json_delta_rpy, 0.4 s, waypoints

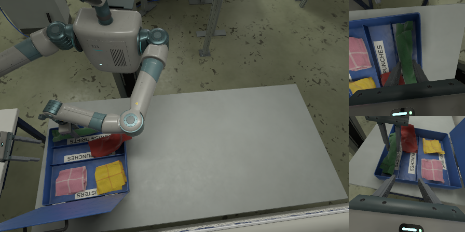R 586 -324 998, -15 62 -77, 97 23 0, 80. L 462 -176 961, 0 0 -100, -96 -26 0, 39. Base. Camera 874 335 2045, -45 1 -89, -6 100 4

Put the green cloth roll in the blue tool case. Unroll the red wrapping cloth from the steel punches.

{"right": {"position": {"x": -0.1, "y": -0.2, "z": 0.1}}, "left": {"position": {"x": -0.2, "y": 0.0, "z": -31.1}, "rotation": {"roll": 0.1, "pitch": 0.0, "yaw": -0.5}, "grip": 0.26}, "base": {"forward": 0.1, "left": -0.2, "turn_left": 0.0}}
